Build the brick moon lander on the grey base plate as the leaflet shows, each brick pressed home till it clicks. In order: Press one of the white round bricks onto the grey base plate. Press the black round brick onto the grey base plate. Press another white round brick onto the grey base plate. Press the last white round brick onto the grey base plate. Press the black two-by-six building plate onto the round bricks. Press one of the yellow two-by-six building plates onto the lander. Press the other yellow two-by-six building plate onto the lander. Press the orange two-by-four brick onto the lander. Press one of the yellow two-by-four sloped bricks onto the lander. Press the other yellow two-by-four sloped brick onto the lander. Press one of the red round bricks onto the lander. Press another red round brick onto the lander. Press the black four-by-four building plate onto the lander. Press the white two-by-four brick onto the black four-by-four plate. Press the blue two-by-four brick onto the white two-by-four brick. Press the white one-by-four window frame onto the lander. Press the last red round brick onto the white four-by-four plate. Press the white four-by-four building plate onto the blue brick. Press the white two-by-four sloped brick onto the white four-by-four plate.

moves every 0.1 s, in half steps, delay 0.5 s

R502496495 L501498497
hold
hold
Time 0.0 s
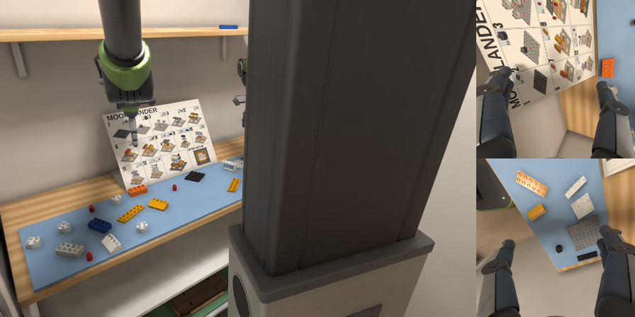C526 R521600531500600500465500594126t500425646i512574647m488574647e543514470 L410593511483588545530548418126t500575645i512426647m488426647e444531418

hold
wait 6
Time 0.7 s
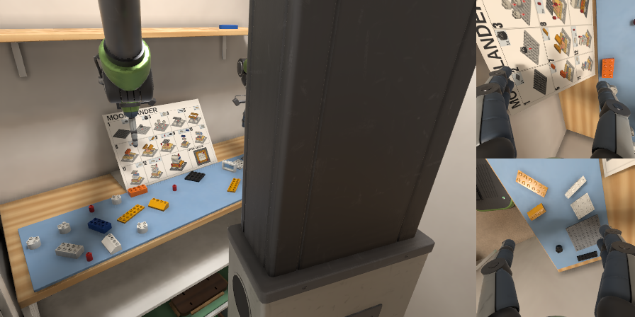C526 R521600531500600500465500594126t500425646i512574647m488574647e543513471 L410593511483588545530548418126t500575645i512426647m488426647e444531419

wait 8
R501496497504500503500t500501500i500499500m500499500 Lt500499500i500501500m500501500
R496494518521496507500t500509500i500491500m500491500 L498494492500496500500t500491500i500509500m500509500
R488490539541492515500t500512500i500488500m500488500 L496490488500492500500t500488500i500512500m500512500
R493478548555478517500t500511500i500489500m500489500 L487478475499476498500t500489500i500511500m500511500
R504464543564462515500t500510499i500490499m500490499 L476468461501458497500t500489500i500511500m500511500
R525454519558440504500t500511500i500489500m500489500 L458460447504436496500t500489500i500511500m500511500
R546448488548424489500t500511500i500489500m500489500 L445458438510418493500t500489500i500511500m500511500
R567452455530414471500t500512500i500488500m500488500 L436466427512406487500t500489500i500511500m500511500
R585462428515410459500t500511497i500489496m500489496 L437476420509400482500t500489498i500511497m500511497
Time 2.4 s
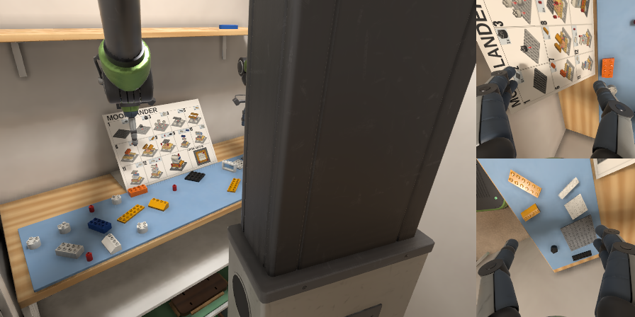C526 R520600534497600509464490593116t500433646i512566647m488566647e545520466 L410593510483588544532548418117t500568646i512434647m488434647e444531418

R596476405499414453500t500511493i500489492m500489492 L441488409506400477500t500489493i500511492m500511492
R604488385487420451500t500512486i500487485m500487485 L444494401504400471500t500488488i500512487m500512487
R605494371478430455500t500512486i500488487m500488487 L446496393501402466500t500488486i500512487m500512487
R604496363471438461500t500511491i500489492m500489492 L449496385499402462500t500489490i500511491m500511491
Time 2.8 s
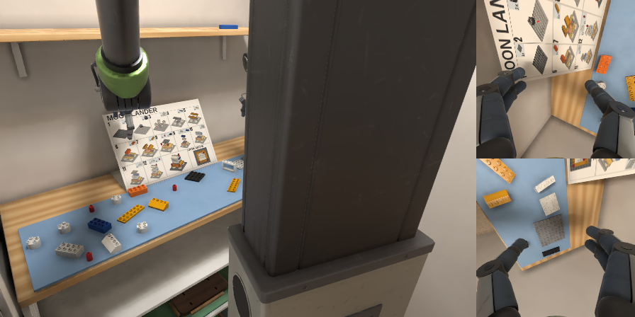C526 R522594540484592537441461571090t500446646i512553647m488553647e551537450 L404587503472588539556548433090t500554646i512447647m488447647e444535413

R600498356469446469500t500511496i500490497m500490497 L451494375496402462500t500489495i500511496m500511496
R596498351466450477500t500510499i500494499m500494499 L453494365496402460500t500490498i500509499m500509499
R593498351465452484500t500506499i500494499m500494499 L454498355496402460500t500494499
R594500357469450491500t500505500i500495500m500495500 L455500352498402461500t500494499i500505499m500505499
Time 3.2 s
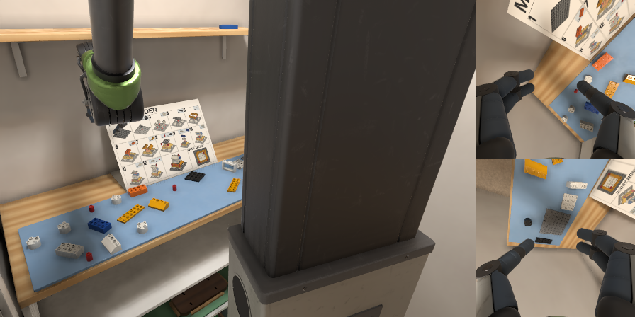C526 R538589524489594532406480527055t500463636i512534636m488534636e559549428 L393585487464591522590539483057t500538637i512464637m488464637e440540402

R591500369477446494500t500502499i500498500m500498500 L458500362501404466500t500497499i500502499m500502499
R588500386487442496500t500502500i500497500m500497500 L462498380504412473500t500497500i500502500m500502500
R573500414494450496500t500503498 L472498409504430482500t500498499i500502499m500502499
R552500443497464499500t500501500i500499500m500499500 L481498440504452491500t500500501i500500501m500500501
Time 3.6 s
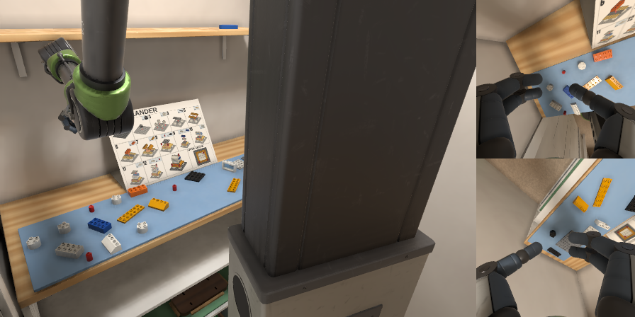C526 R555589500498599513400498497032t500475630i512524631m488524631e566554410 L384584466478597504592519535032t500525630i512476631m488476631e436544392

R529500470499480498500t500503499i500498499m500498499 L490500467503472496500i500501500m500501500
R513500487500490500500t500500501i500499500m500499500 L496500487
Ri500500501m500500501
Ri500500501m500500501 Lt500499500
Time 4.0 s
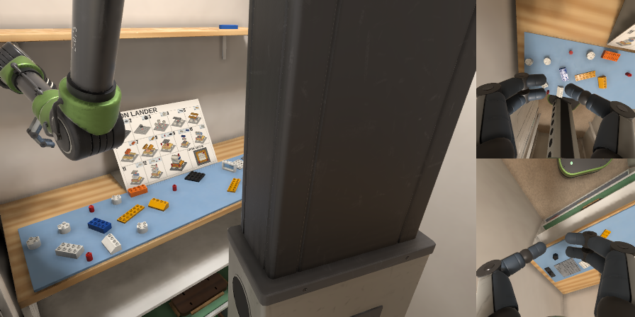C526 R569589479500600501406500467025t500479629i512521631m488521631e572555389 L378584444497600499563503577025t500521629i512479630m488479630e436548380

Rt500499500
hold
hold
hold
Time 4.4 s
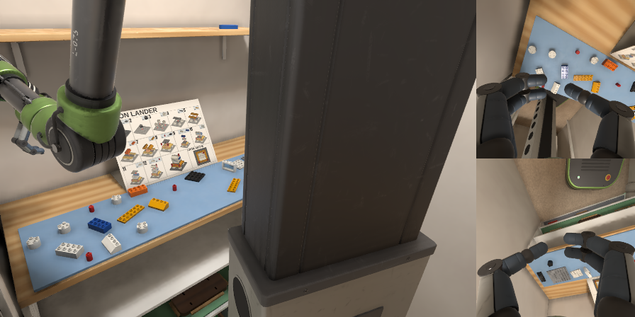C526 R574589474500600500411500455021t500481629i512519630m488519630e572554383 L376585439500600500550500587024t500521630i512480631m488480631e438549378

L504498498
R504500498 L504496498
hold
hold
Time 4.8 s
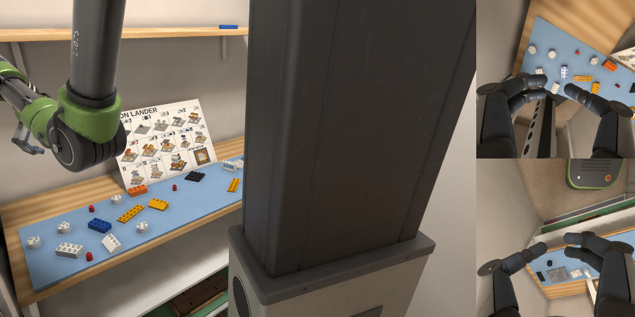C526 R574589474500600500411500455023t500480629i512519631m488519631e572554383 L376585439500600500550500587023t500520630i512480631m488480631e438549377

hold
hold
hold
R501502497
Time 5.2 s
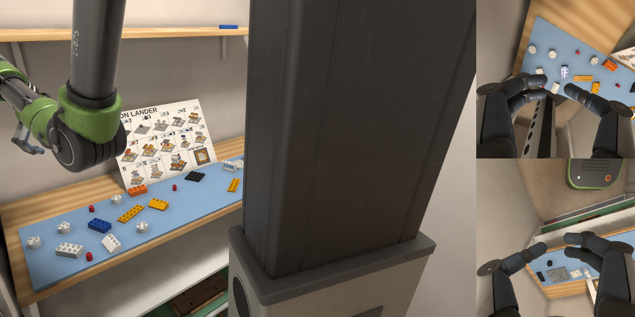C526 R574589474500600500411500455023t500479629i512519631m488519631e572554383 L376584439500600500550500587023t500520630i512480631m488480631e438549377

R501516497
R501532497
R502552499
R502562499
R502556499
R502542499
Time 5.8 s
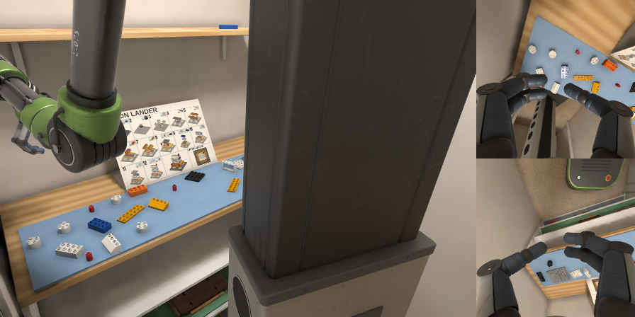C526 R575589474500600500411500455023t500479629i512519631m488519631e572554383 L376584438500600500550500587023t500520630i512480631m488480631e438549377

hold
hold
hold
hold
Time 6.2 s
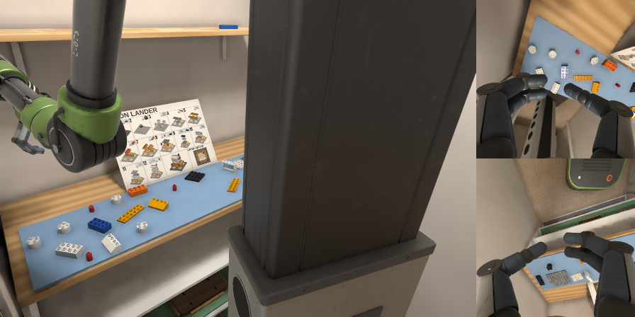C526 R574597474500600500411500455023t500479629i512519631m488519631e573554381 L376584438500600500550500587023t500520630i512480631m488480631e438549377

R503500496
B504495505
B512486514
B521476525
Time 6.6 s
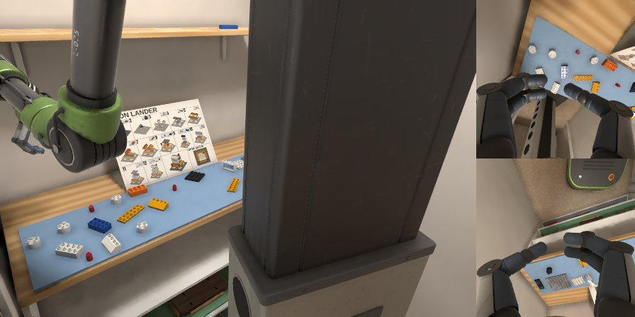C526 R574601474500600500411500455023t500479629i512519631m488519631e573554381 L376584438500600500550500587023t500520630i512480631m488480631e438549377

B528467533
B535460540
B540455546
B543453549
B543452550
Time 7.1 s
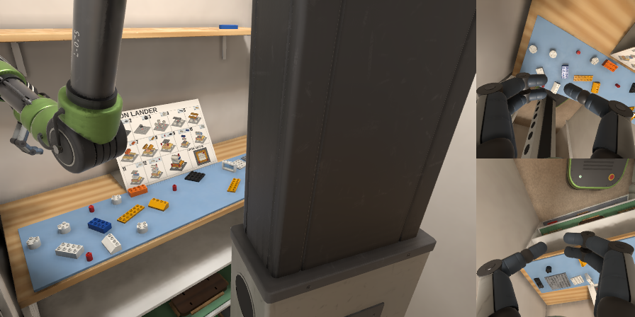C526 R573600478500600501412500453023t500479629i512519631m488519631e575554388 L376584437500600501547499588023t500520630i512480631m488480631e441549380

B541454548
R498498496 B538458545
B533463539
B526470531
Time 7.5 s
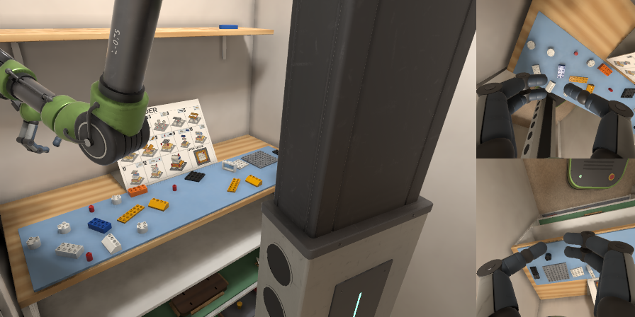C526 R570601505500600500418500442023t500479629i512519631m488519631e582554417 L379584440500600500536500593023t500520630i512480631m488480631e450549391

B518479522
B510489512
hold
hold
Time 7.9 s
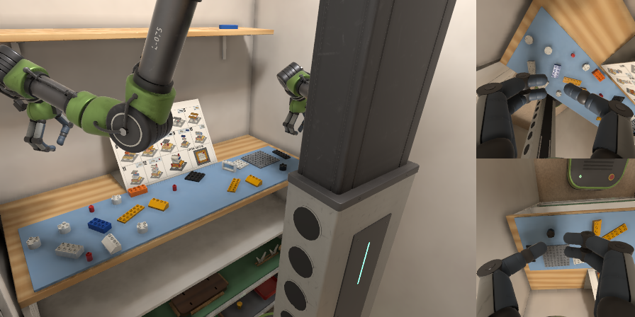C526 R560601533500600500427500431023t500479629i512519631m488519631e585554446 L380584443500600500523500597023t500520630i512480631m488480631e457549402

hold
hold
hold
hold
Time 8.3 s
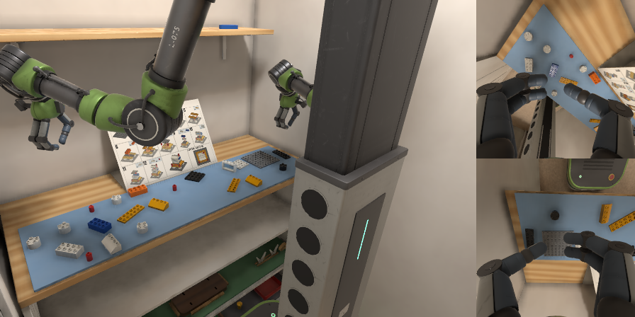C526 R555602544500600500431500427023t500479629i512519631m488519631e585554455 L381584444500600500517500599023t500520630i512480631m488480631e459549406

hold
hold
hold
hold
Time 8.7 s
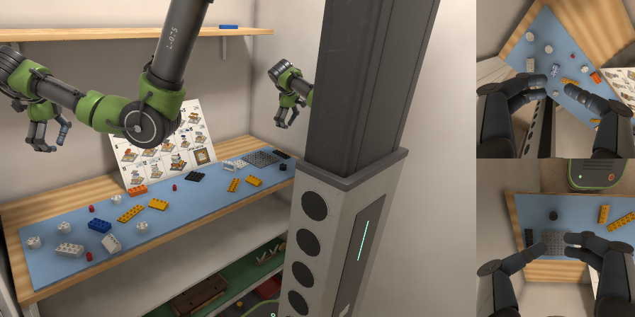C526 R555601542500600500431500427023t500479629i512519631m488519631e585554455 L380584442500600500517500599023t500520630i512480631m488480631e459549406

hold
hold
hold
R503502501 L503502501
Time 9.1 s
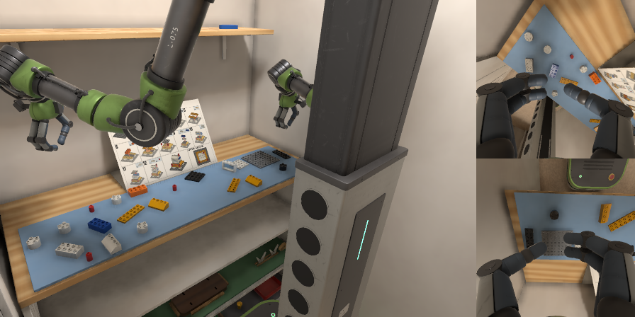C526 R555601544500600500431500427023t500479629i512519631m488519631e585554455 L380584443500600500517500599023t500520630i512480631m488480631e459549406

R502512499e500512500 L504510498e500512500
R504526498e500526500 L504524498e500526500
R503542496e500542500 L503540496e500542500
R502556499e500550500 L502554499e500550500
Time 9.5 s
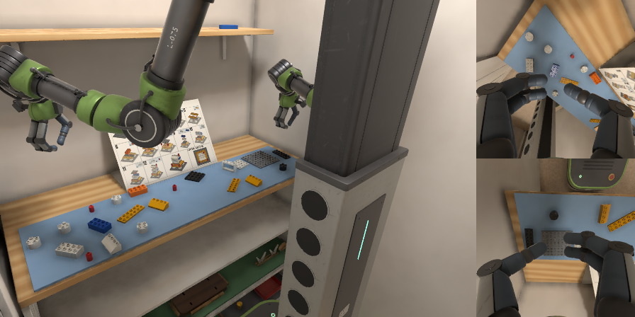C526 R555601543500600500431500427023t500479629i512519631m488519631e585554455 L380584443500600500517500599023t500520630i512480631m488480631e459549406

R502562499e500554500 L502562499e500554500
R502564499e500554500 L502562499e500556500
R502558499e500556500 L502558499e500556500
R502556499e500556500 L502554499e500556500
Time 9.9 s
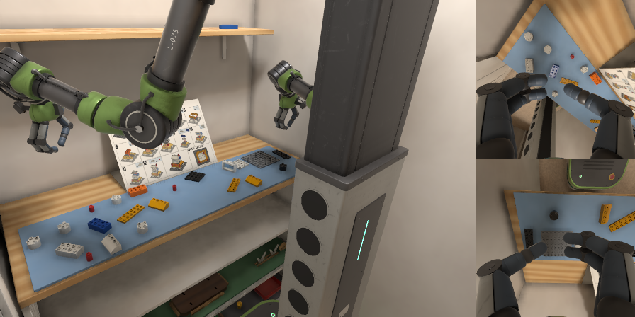C526 R555604543500600500431500427023t500479629i512519631m488519631e585557455 L380587443500600500517500599023t500520630i512480631m488480631e459552406

R502554499e498556501 L502554499e500556500
R502554499e498556501 L502552499e498554501
R502552499e498556501 L502552499e498554501
R502554499e498556501 L502552499e498554501
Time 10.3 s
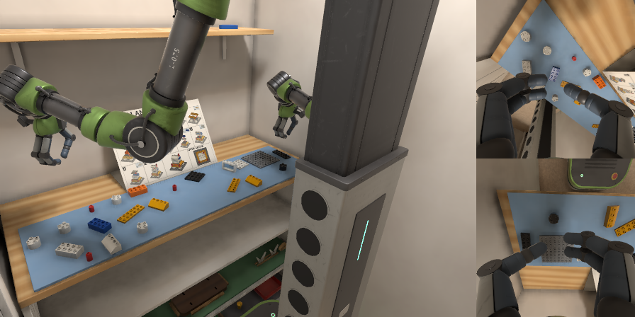C526 R555614543500600500431500427023t500479629i512519631m488519631e585566455 L380597443500600500517500599023t500520630i512480631m488480631e459561406

R502554499e498556501 L502554499e500554500
R502552499e498556501 L502552499e500554500
R502552499e498556501 L502550499e498554501
R502548499e498556501 L502546499e498554501
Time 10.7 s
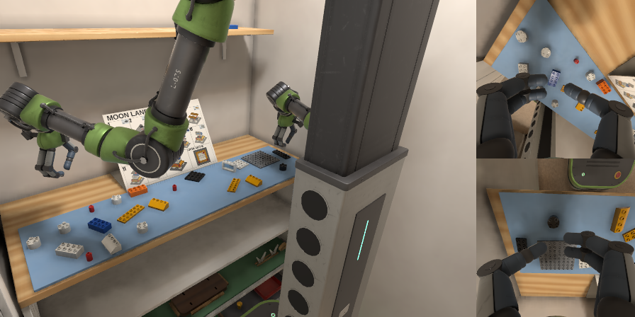C526 R555623543500600500431500427023t500479629i512519631m488519631e585575455 L380606443500600500517500599023t500520630i512480631m488480631e459570406

R502540499e499556503 L502538499e496554502
R503526501e499540503 L503526501e496538502
hold
hold
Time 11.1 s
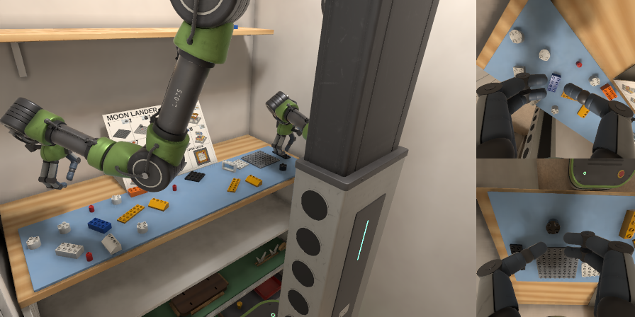C526 R555632543500600500431500427023t500479629i512519631m488519631e585584455 L380615443500600500517500599023t500520630i512480631m488480631e459579406

R502502499
hold
hold
L500502496500502500500
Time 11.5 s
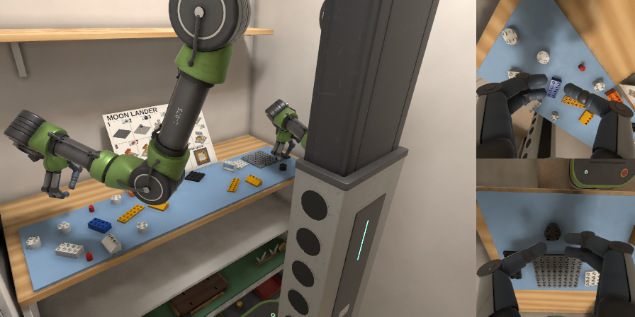C526 R555638543500600500431500427023t500479629i512519631m488519631e585591455 L380621443500600500517500599023t500520630i512480631m488480631e459586406

L497508490500506500500
L489528479500516500500
L482552469500528500500
L479576462500534500500
L479586463500534500500
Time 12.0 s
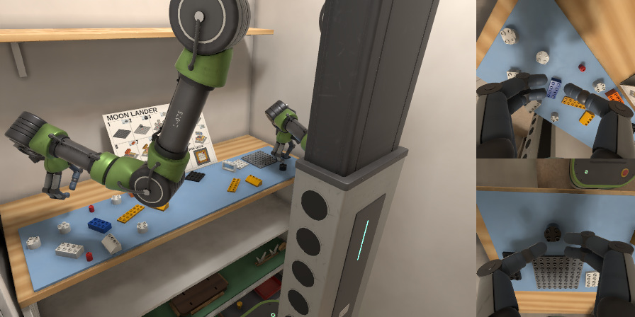C526 R555639543500600500431500427023t500479629i512519631m488519631e585591455 L380622443500600500517500598023t500520630i512480631m488480631e459586406

L485574470500526500500
L492550479500518500500
L499526489
L500510496
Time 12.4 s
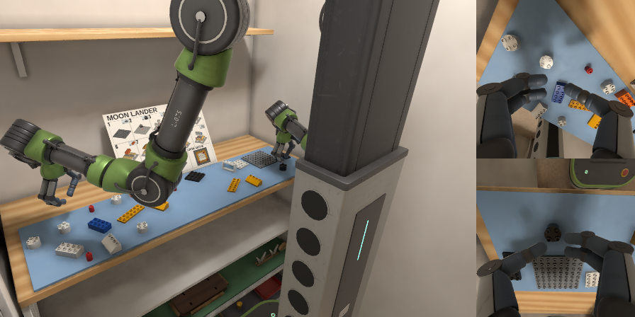C526 R555639543500600500431500427023t500479629i512519631m488519631e585591455 L378629439500600500529500596023t500520630i512480631m488480631e456585406

hold
hold
L502498499
hold
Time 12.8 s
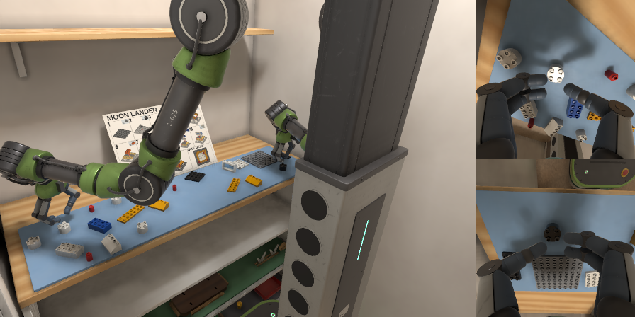C526 R555639543500600500431500427023t500479629i512519631m488519631e585591455 L375639435500600500541500591023t500520630i512480631m488480631e453584405

R504506498 L502502499
R504516500500502500500 L502512499
R507528501 L500522500
R505534502 L500528500
R504532500 L500528500
R504526500 L502522499
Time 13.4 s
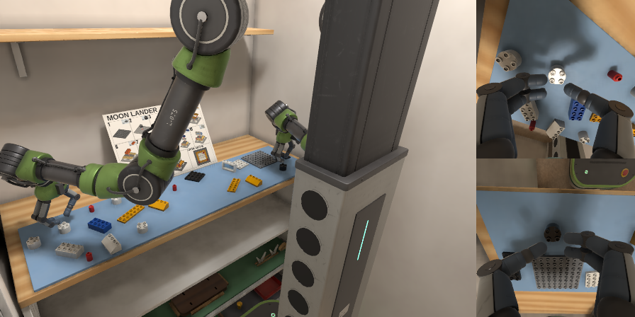C526 R555639543500600500431500427023t500479629i512519631m488519631e585591455 L375640434500600500541500591023t500520630i512480631m488480631e453584405

R504516498 L502514499
hold
hold
hold
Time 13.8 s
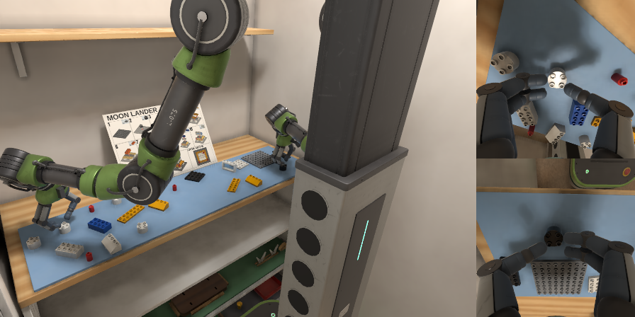C526 R555644543500600500431500428023t500479629i512519631m488519631e585591455 L375644435500600500541500591023t500520630i512480631m488480631e453584405

Rt500505501i500495500m500495500 Lt500494500i500505500m500505500
hold
Rt500505500i500494500m500494500 Lt500494499i500505500m500505500
Rt500506500i500494500m500494500 Lt500498498i500501499m500501499
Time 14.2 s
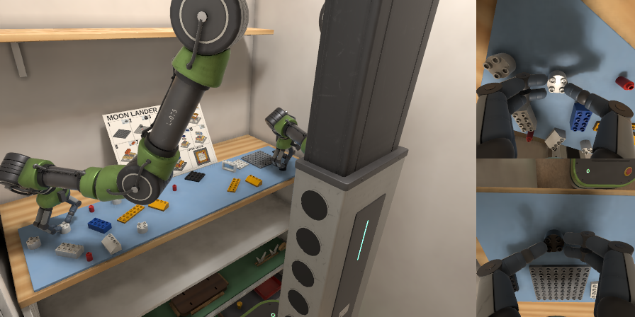C526 R556646543500600500431500428023t500479629i512519631m488519631e585591455 L375646434500600500541500591023t500520630i512480631m488480631e453584405

Rt500502499i500499499m500499499 Lt500495497i500503498m500503498
Rt500504497i500497498m500497498 Lt500493495i500504497m500504497
Rt500507495i500495496m500496496 Lt500492495i500505497m500505497
Rm500495497 Li500505498m500505498
Rt500507496 Lt500493496
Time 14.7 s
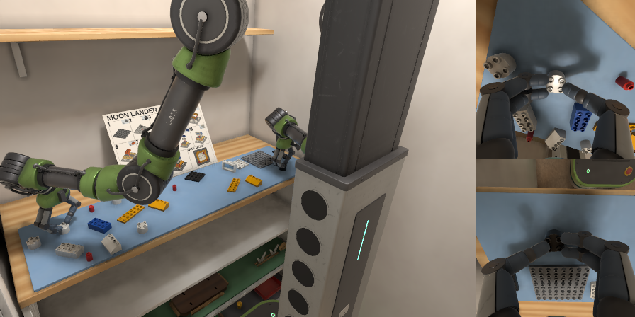C526 R556645543500600500431500428015t500483630i512515631m488515631e585591455 L375646434500600500541500591018t500518631i512483631m488483631e453584405

hold
hold
L501496497t500496498i500503499m500503499
L500494496t500500499i500501500m500501500
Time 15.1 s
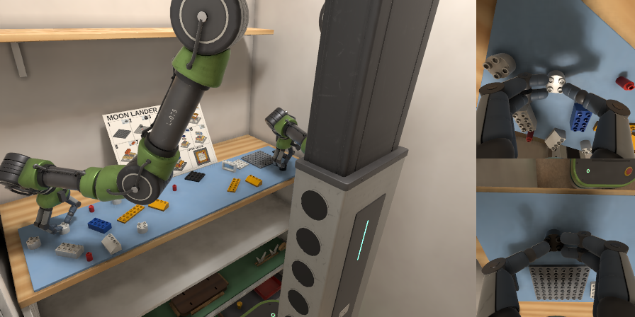C526 R556646543500600500431500428014t500483630i512515631m488515631e585591455 L375646435500600500541500591018t500517630i512482631m488482631e453584405

Lt500502500i500498500m500498500
L501498497t500503500i500497500m500497500
Lt500503500i500498500m500498500
Lt500495500i500505500m500505500
Lt500495500i500505500m500505500
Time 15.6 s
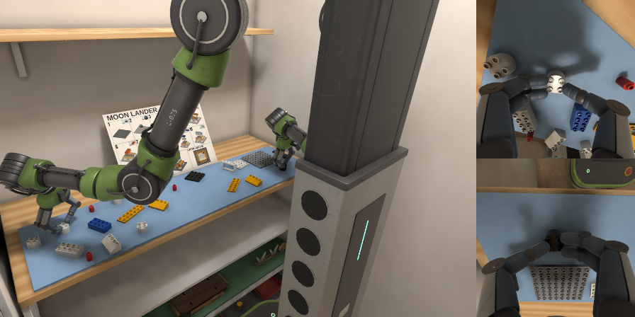C526 R556646543500600500431500428014t500483630i512515631m488515631e585591455 L375646434500600500541500591018t500517630i512482631m488482631e453584405

Lt500495500i500505500m500505500
L502498499t500495500i500505500m500505500
Lt500498499i500502499m500502499
Lt500496497i500503498m500503498
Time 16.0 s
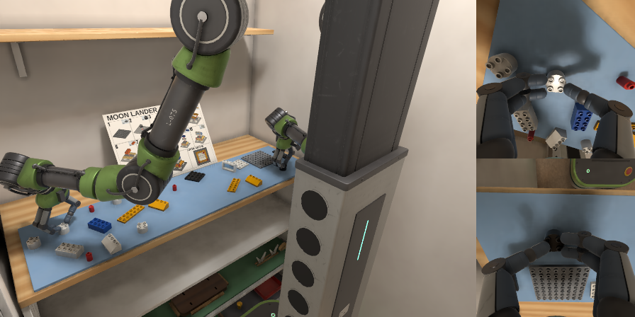C526 R556646543500600500431500428014t500483630i512515631m488515631e585591455 L375645434500600500541500591023t500520630i512480631m488480631e452584405

Lt500494495i500505496m500505496
Lt500493496
hold
L502498499
